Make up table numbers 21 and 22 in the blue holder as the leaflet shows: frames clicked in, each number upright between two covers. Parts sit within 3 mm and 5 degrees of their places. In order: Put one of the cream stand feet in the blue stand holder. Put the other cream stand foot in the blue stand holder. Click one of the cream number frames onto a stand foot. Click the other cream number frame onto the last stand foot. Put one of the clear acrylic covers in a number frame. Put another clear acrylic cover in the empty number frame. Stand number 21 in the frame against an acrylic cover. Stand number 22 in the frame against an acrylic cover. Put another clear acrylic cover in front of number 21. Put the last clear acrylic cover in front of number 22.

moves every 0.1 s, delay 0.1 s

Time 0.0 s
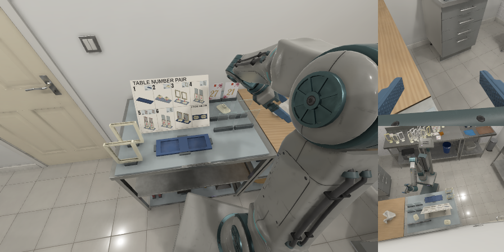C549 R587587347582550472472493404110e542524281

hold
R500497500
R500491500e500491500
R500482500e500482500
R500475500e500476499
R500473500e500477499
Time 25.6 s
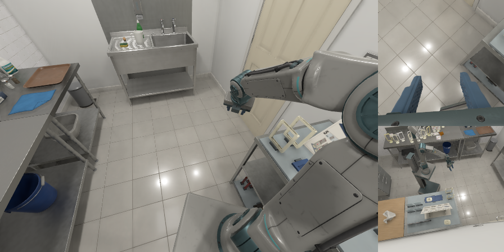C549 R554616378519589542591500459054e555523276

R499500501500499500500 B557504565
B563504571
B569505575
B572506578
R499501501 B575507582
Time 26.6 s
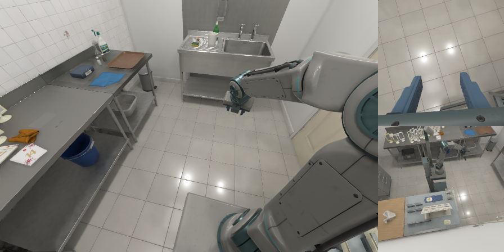C549 R553616377518589542591500460054e555523275

B559505560
R500499499 B553504551
B545503543
B536503533
R501500499 B526502524
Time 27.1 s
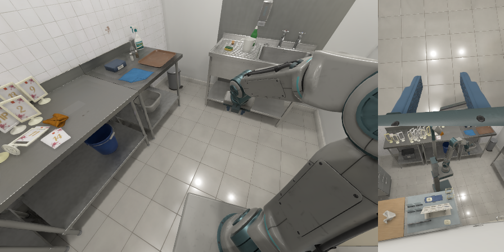C549 R553616377519589542591500460054e555523277

B516502514
R501500499500501500500
R501499499 B504502497
B507502491
R500500500 B514501484
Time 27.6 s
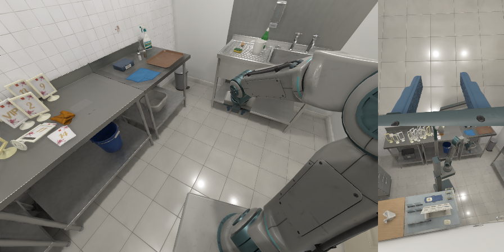C549 R553616377519589542591500459054e555523275

B520501472
R502500500 B526501461
B531500451
R501500501 B536499440
B541498432
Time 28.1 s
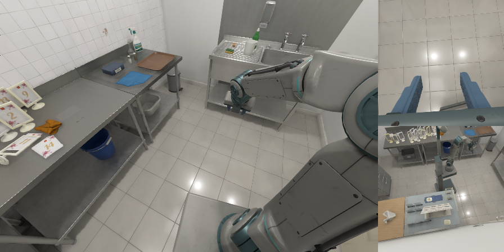C549 R554616377519589542591500459054e555523275

B546497427
R501501500 B551496423
B555495418
B558494415
B561494412
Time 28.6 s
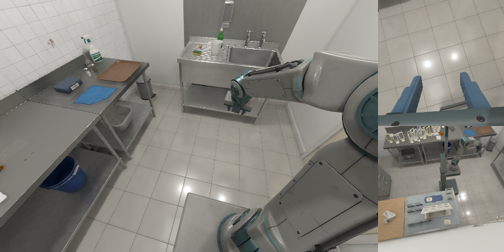C549 R554616377519589542591500459054e555523275

R501499500 B565493411
B567492409
B569492407
B570492408
R501500499 B572492410
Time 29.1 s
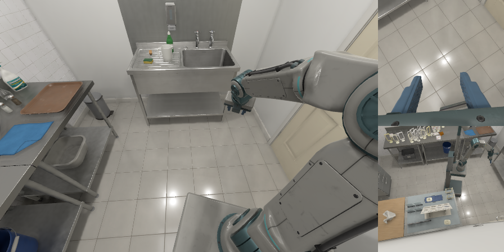C549 R554616377519589542591500459054e557523278

B572492409
B572492411
B571492413
B570492414
B568493416
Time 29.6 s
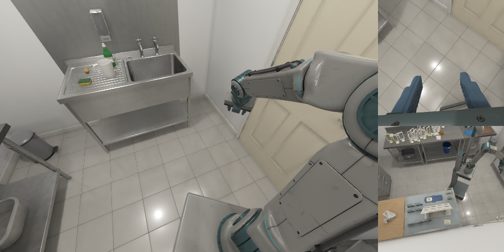C549 R554616377519589542591500459054e555523275

B566493419
B564494422
B562494425
R500500500 B558495431
B554495435
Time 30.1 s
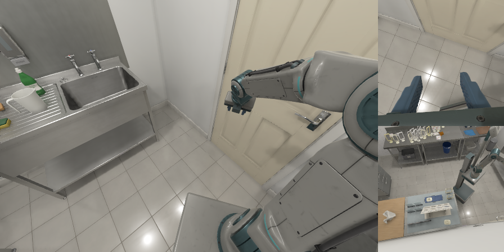C549 R554616377519589542591500459054e555523275

B550496441
B546496447
B541497455
B536498461
R499499499 B531498469
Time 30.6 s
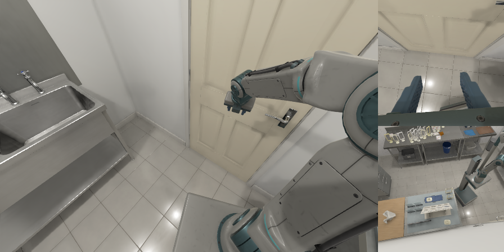C549 R554616377519589542591500459054e556523276

B526499475
B520499482
R499500499 B515499490
B509499493
hold
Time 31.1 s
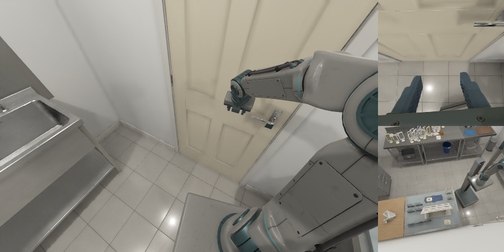C549 R554616377519589542591500459054e555523275

B500499496
B500499488
B502499477
B503499469
B504499464
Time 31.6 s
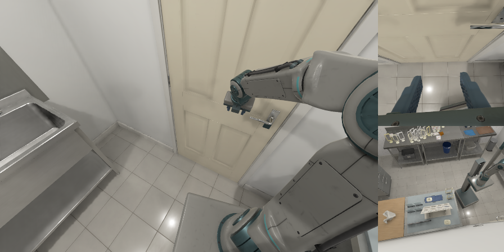C549 R554616377519589542591500459054e555523275

R501499500 B505499459
B506499451
B506499446
B506499440
R500500499 B507499435
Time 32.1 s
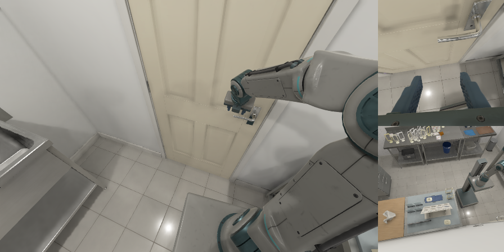C549 R554616377519589542591500459054e555523275

B507499428
B508499424
R501500500 B508498420
B509498417
B509498415
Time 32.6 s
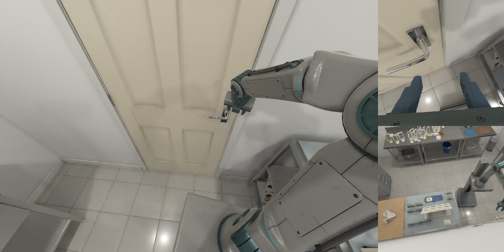C549 R554616377519589542591500459054e556523275

B510498413
B510498411
B510498409
B509498410
B509498410
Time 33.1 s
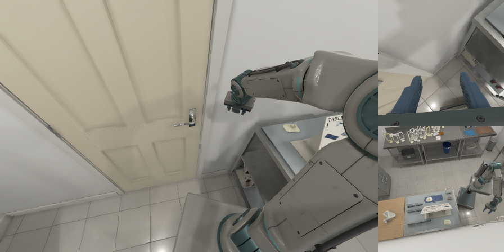C549 R554616377519589542591500459054e555523275

B509498411
B509498412
B509498415
B508498419
B508498423
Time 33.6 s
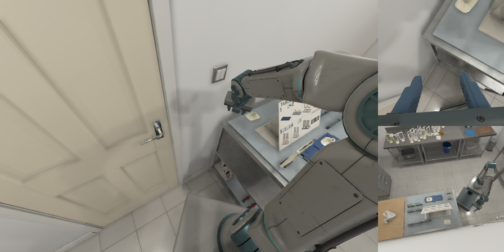C549 R554616377519589542591500459054e555523275

B507498428
B507498432
B506498438
B505498443
B505498450
